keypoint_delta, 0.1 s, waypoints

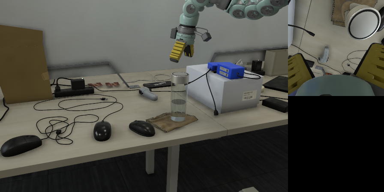R 144 208 974, -12 99 6, -55 -1 -84, 87. Camera 437, 0 35 94, 100 0 0

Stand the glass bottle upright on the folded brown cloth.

R492505522528502480523504494
